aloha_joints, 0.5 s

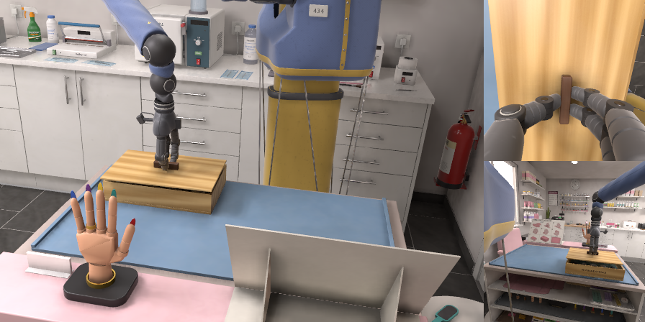R joints 102 80 -123 115 -72 -4 -43, 519 -582 969, -6 2 -100, -96 26 7, 9, tips 0 -15 176, 15 17 178, -15 17 178. Torso joints 871. Base. Camera 1942 -503 1629, -90 10 -42, 9 99 5
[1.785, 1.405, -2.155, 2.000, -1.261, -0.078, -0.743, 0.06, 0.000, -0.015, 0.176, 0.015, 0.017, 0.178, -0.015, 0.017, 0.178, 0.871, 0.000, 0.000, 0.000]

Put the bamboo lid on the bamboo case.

[1.770, 1.434, -2.152, 2.045, -1.271, -0.112, -0.726, 0.00, 0.000, 0.013, 0.160, 0.015, -0.008, 0.167, -0.015, -0.007, 0.167, 0.871, 0.000, 0.000, 0.000]
